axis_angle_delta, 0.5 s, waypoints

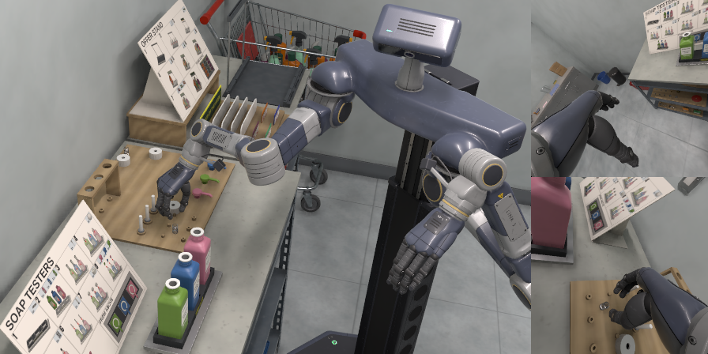R 454 -386 86, 0 0 -100, 100 5 0, 29, tips 15 25 124, 24 69 126, 7 69 126, -10 40 66, -21 39 60. L 349 350 380, 0 0 -100, -100 0 0, 96, tips 15 12 123, 21 -106 124, 4 -106 125, -13 -107 122, -28 -104 102. Base. Camera 1238 943 1286, -52 -63 -57, -80 60 6

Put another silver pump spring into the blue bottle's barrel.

right position: 0.0 0.0 -1.2; rotation: -0.91 -0.08 -0.40 0.2; gripper: 2.9; thumb: 0.0 0.0 0.0; middle: 0.0 0.0 0.0; ring: 0.0 0.0 -0.1; little: 0.0 0.0 0.0
left position: 0.0 0.1 0.0; rotation: -0.65 0.75 -0.09 0.1
base: 0.0 0.0 0.0
